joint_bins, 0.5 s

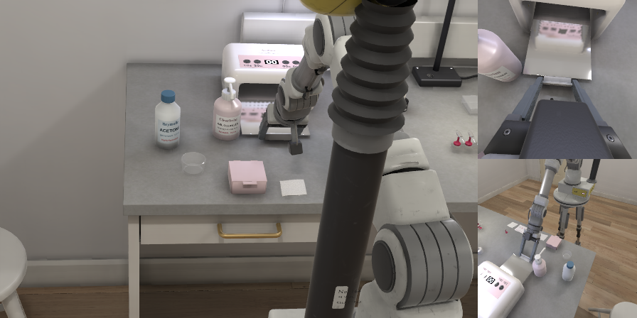R joints -9 60 -6 81 -4 2 13, 739 50 19, 62 -1 -79, -2 -100 0, 60. Torso joints 231. Camera -693 348 944, 82 -12 -56, -10 -99 7

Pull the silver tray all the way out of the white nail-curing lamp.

127 125 127 132 128 126 128 254 128
